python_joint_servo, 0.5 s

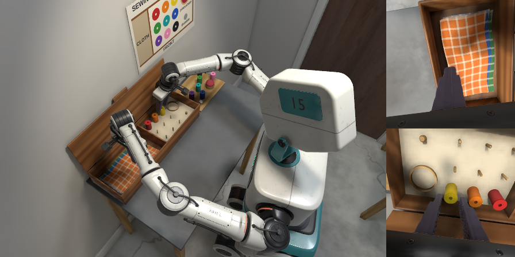R joints 106 32 -99 73 -89 85 -125, 618 -221 98, 25 -6 -97, 24 97 0, 35. L joints 104 8 -89 45 99 -102 -65, 591 95 131, 0 0 -100, 97 -24 0, 0. Torso joints 205. Base. Camera 200 529 1107, 19 -55 -81, -94 -34 1
right.servo_j([1.857, 0.550, -1.727, 1.274, -1.548, 1.483, -2.190])
right.gripper.move(0.035)
left.servo_j([1.822, 0.133, -1.560, 0.790, 1.720, -1.777, -1.135])
left.gripper.move(0.000)
torso.move(0.205)
base.move(0.000, 0.000, 0.000)

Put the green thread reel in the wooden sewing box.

right.servo_j([1.914, 0.716, -1.706, 1.350, -1.537, 1.545, -2.282])
